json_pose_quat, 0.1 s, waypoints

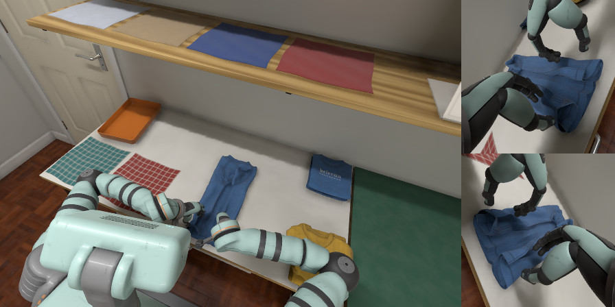R 431 -43 864, 0 0 -100, 91 41 0, 36, tips 13 15 104, 18 64 105, 4 64 105. L 429 61 863, 0 0 -100, -91 41 0, 37, tips 13 -15 105, 18 -64 105, 3 -64 105. Base. Camera 103 -170 1641, 64 22 -74, 38 -92 5
{"right": {"position": [0.431, -0.043, 0.864], "rotation": [0.001, 0.544, 0.839, -0.002], "gripper": 0.036, "thumb": [0.013, 0.015, 0.104], "index": [0.018, 0.064, 0.105], "middle": [0.004, 0.064, 0.105]}, "left": {"position": [0.429, 0.061, 0.863], "rotation": [0.001, 0.544, -0.839, 0.000], "gripper": 0.037, "thumb": [0.013, -0.015, 0.105], "index": [0.018, -0.064, 0.105], "middle": [0.003, -0.064, 0.105]}, "base": [0.000, 0.000, 0.000]}

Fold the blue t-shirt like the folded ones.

{"right": {"position": [0.429, -0.043, 0.860]}, "left": {"position": [0.427, 0.060, 0.859], "thumb": [0.013, -0.015, 0.104]}}
